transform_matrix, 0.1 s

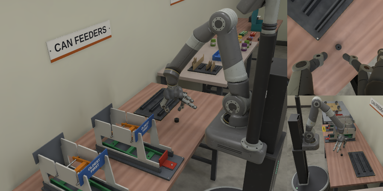R 453 -62 906, 9 -18 -98, -73 -68 6, 47, tips 0 -36 176, 30 124 157, 0 35 178, -30 124 157. Base. Camera -256 1161 1748, 54 -70 -46, -81 -58 -7
matrix: 0.682 -0.726 0.088 0.453 -0.706 -0.685 -0.182 -0.062 0.193 0.063 -0.979 0.906; gripper: 0.047; thumb: 0.000 -0.036 0.176; index: 0.030 0.124 0.157; middle: 0.000 0.035 0.178; ring: -0.030 0.124 0.157
base: 0.000 0.000 0.000

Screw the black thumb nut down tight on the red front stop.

matrix: 0.586 -0.807 0.071 0.451 -0.783 -0.586 -0.208 -0.082 0.210 0.067 -0.975 0.884; thumb: 0.000 -0.037 0.176; index: 0.030 0.125 0.157; middle: 0.000 0.034 0.178
